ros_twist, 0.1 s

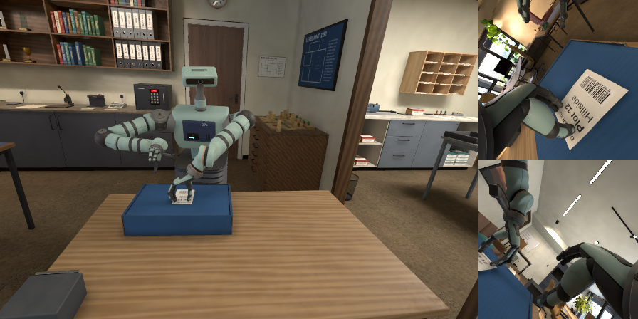R 520 -125 185, 82 11 -56, 55 13 83, 70, tips 13 -2 104, 18 81 105, 3 80 105. L 634 18 97, 10 1 -99, -9 100 0, 36, tips 14 -14 105, 17 -62 106, 4 -64 105. Base. Camera 1423 233 566, -94 0 -35, -1 100 5

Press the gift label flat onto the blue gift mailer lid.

right_twist: {linear: {x: 0.000, y: 0.000, z: 0.000}, angular: {x: 0.00, y: 0.00, z: 0.00}}
right_gripper: {position: 0.071}
right_thumb: {thumb_x: 0.000, thumb_y: 0.000, thumb_z: 0.000}
right_index: {index_x: 0.000, index_y: 0.000, index_z: 0.000}
right_middle: {middle_x: 0.000, middle_y: 0.000, middle_z: 0.000}
left_twist: {linear: {x: -0.013, y: 0.002, z: 0.001}, angular: {x: 0.00, y: 0.00, z: 0.00}}
left_gripper: {position: 0.037}
left_thumb: {thumb_x: 0.000, thumb_y: 0.000, thumb_z: 0.000}
left_index: {index_x: 0.002, index_y: -0.010, index_z: -0.009}
left_middle: {middle_x: 0.000, middle_y: 0.000, middle_z: 0.000}
cmd_vel: {linear: {x: 0.000, y: 0.000}, angular: {z: 0.00}}
